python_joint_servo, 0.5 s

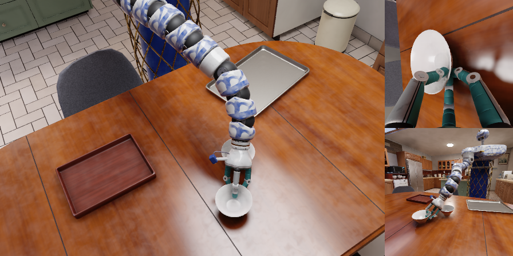R joints 35 28 -25 -4 -49 -18 -99, 1015 -315 26, 49 -44 -75, -55 50 -66, 0, tips 0 -10 146, 5 3 146, -7 4 146. Torso joints 510. Camera 1448 -650 1027, -58 27 -77, 51 86 -7
arm.servo_j([0.611, 0.491, -0.434, -0.074, -0.853, -0.313, -1.736])
arm.gripper.move(0.000)
arm.move_thumb(0.000, -0.010, 0.146)
arm.move_index(0.005, 0.003, 0.146)
arm.move_middle(-0.007, 0.004, 0.146)
torso.move(0.510)

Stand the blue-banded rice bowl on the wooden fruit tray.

arm.servo_j([0.735, 0.522, -0.513, -0.066, -0.757, -0.364, -1.698])
arm.gripper.move(0.037)
arm.move_thumb(0.000, 0.018, 0.127)
arm.move_index(-0.026, -0.016, 0.115)
arm.move_middle(0.027, -0.016, 0.113)
